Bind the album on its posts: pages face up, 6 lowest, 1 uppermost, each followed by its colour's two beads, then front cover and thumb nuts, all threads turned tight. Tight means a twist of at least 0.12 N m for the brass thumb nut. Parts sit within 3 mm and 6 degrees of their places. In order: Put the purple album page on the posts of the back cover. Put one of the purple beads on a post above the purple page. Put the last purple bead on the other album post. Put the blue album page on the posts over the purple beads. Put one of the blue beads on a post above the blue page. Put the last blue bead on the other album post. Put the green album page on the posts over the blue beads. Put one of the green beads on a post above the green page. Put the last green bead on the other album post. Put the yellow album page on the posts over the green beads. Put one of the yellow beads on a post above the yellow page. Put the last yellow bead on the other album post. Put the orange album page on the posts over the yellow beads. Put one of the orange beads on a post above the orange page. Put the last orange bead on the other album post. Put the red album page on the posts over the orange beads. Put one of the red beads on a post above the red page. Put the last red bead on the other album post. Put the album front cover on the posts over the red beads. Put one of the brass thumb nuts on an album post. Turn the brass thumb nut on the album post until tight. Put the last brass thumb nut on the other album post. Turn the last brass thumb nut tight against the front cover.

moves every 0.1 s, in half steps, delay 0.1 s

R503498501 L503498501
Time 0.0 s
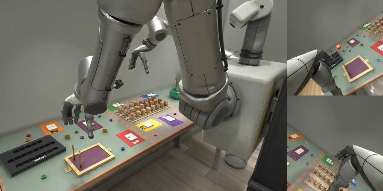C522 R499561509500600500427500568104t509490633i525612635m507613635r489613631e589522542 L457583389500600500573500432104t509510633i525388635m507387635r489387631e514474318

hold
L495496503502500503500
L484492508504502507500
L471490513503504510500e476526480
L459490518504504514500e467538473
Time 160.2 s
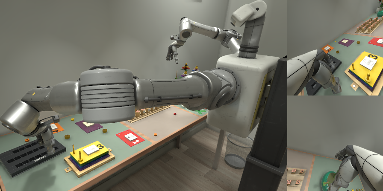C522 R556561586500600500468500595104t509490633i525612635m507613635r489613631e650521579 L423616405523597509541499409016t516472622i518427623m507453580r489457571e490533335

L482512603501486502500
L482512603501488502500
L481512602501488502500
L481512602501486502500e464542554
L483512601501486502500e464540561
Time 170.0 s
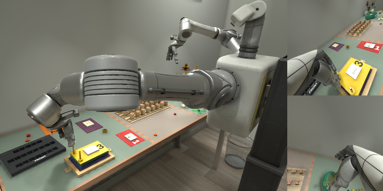C522 R556561586500600500468500595104t509490633i525612635m507613635r489613631e650521579 L439616412524597505530497404002t518462622i519436623m507452574r489456565e492527335

L503502501
L503504501
L503508501
L503514498
L503520498
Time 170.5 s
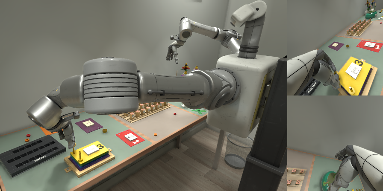C522 R556561586500600500468500595104t509490633i525612635m507613635r489613631e650521579 L439617412524597505530497404002t518462622i519436623m507452574r489456565e491528335

L502524499
L503526501
L503524501
L503518498e491514505
L503514498e492506507
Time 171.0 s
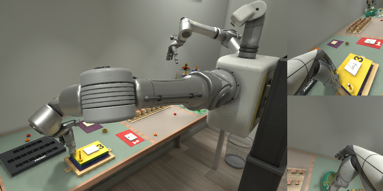C522 R556561586500600500468500595104t509490633i525612635m507613635r489613631e650521579 L439625412524597505529497404002t518462622i519436623m507452574r489456565e490533335

L503508501e495510503
Le497508502
L502500499
L502498499
hold
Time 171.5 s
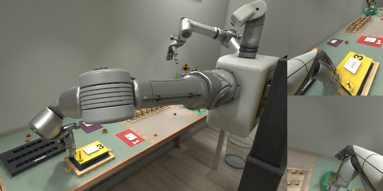C522 R556561586500600500468500595104t509490633i525612635m507613635r489613631e650521579 L439627412524597505530497404002t518462622i519436623m507452574r489456565e489534336

hold
Lt500497499i500502500
L503498501t500499500i500501500
Lt500501500i500499500
hold
L502498499t500502500i500499500
L502496499t499505500i499496500m500500502r500500503
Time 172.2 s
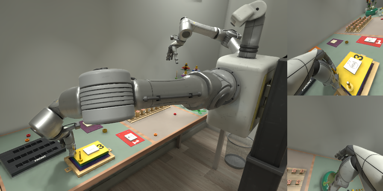C522 R556561586500600500468500595104t509490633i525612635m507613635r489613631e650521579 L439627412524597505530497404003t517463622i519435624m507452574r489456565e489534336

L503480498t499508500i499493500r500501504
L503462501t499510500i499490500m500500502r500501504
L494444510500498500500t498511500i498489500m500500502r500500503
L482438525499494503500t498511500i498489500m500500504r500500502
L462462550499490503500t498511504i499489504
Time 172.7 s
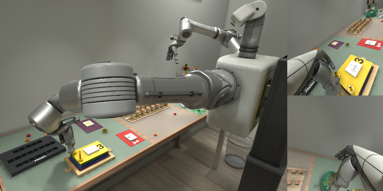C522 R556561586500600500468500595104t509490633i525612635m507613635r489613631e650521579 L438620413524597505530498405019t516474622i517424624m507452576r489457570e490530336

L446490574499486503500i499492504m500500503
L438510583500484504500
L436518584501484506500i500499501
L438520583500484507500t500502501
L438518583499484505500
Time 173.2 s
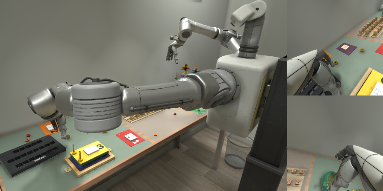C522 R556561586500600500468500595104t509490633i525612635m507613635r489613631e650521579 L423617431521598507542498409036t514484626i516413628m507453580r489457571e481544344

L438518583499484505500e460550577
L438520583500484507500
L438518583500484507500
L438520583500484507500
L438520583498484508500
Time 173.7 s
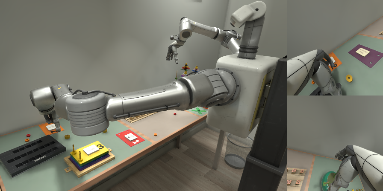C522 R556561586500600500468500595104t509490633i525612635m507613635r489613631e650521579 L405623454517598509555498416037t513486627i516413628m507453580r489457571e470558366

L440520580497484506500
L448520570499486505500
L459520557499488505500
L473516537499492505500
L484512521499494505500
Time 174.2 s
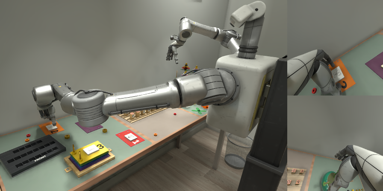C522 R556561586500600500468500595104t509490633i525612635m507613635r489613631e650521579 L389628474513599509565499424037t513486627i516413628m507453580r489457571e466566393

L493510509
L500506504
L502502499
L502500499
hold
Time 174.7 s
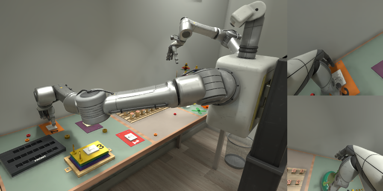C522 R556561586500600500468500595104t509490633i525612635m507613635r489613631e650521579 L387631477510599509567500426037t513486627i516413628m507453580r489457571e466568398

hold
hold
L503504498
L503512498
L503516498
L504518500
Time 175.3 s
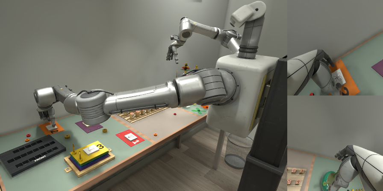C522 R556561586500600500468500595104t509490633i525612635m507613635r489613631e650521579 L387633477510599509567500426037t513486627i516413628m507453580r489457571e466569398

L503516498500498500500e502504515
L503512498
L503506498
L503504498
hold
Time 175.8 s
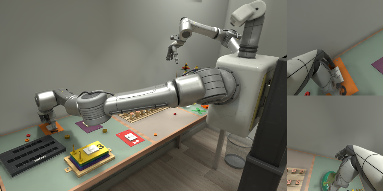C522 R556561586500600500468500595104t509490633i525612635m507613635r489613631e650521579 L387637477510599509568500427037t513486627i516413628m507453580r489457571e466570399

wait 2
Lt501496496i500503497
Lt501494495i500505495
hold
Li501504498
Li501505500
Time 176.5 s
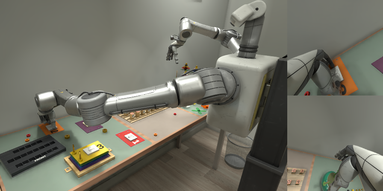C522 R556561586500600500468500595104t509490633i525612635m507613635r489613631e650521579 L387637477510599509568500427029t515481623i516418624m507453580r489457571e466570400

hold
Lt499501503i500501500
Lt500496503i500503499m500500498r500500499
Lt500493501i501507497m500500496r500500497
Lt501492497i501508498
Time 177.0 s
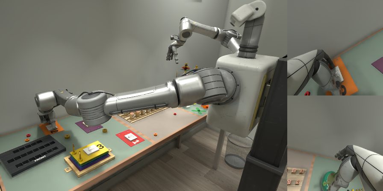C522 R556561586500600500468500595104t509490633i525612635m507613635r489613631e650521579 L387637477510599509568500427029t514482624i517421623m507453580r489457571e466570400

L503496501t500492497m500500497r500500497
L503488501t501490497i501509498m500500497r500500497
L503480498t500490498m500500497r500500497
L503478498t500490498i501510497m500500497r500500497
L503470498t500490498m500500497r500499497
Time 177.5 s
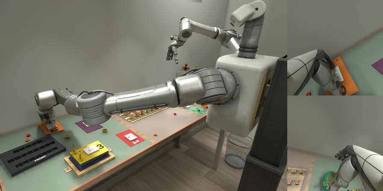C522 R556561586500600500468500595104t509490633i525612635m507613635r489613631e650521579 L387636477510599509568500427029t514482623i517421623m507452575r489457566e466569399

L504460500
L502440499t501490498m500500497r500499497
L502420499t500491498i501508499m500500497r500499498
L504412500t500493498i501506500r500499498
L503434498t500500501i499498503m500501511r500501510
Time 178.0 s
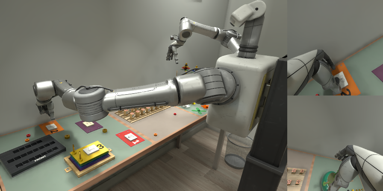C522 R556561586500600500468500595104t509490633i525612635m507613635r489613631e650521579 L387622477510599509568500427014t516472622i518431621m507452570r489455561e465563396

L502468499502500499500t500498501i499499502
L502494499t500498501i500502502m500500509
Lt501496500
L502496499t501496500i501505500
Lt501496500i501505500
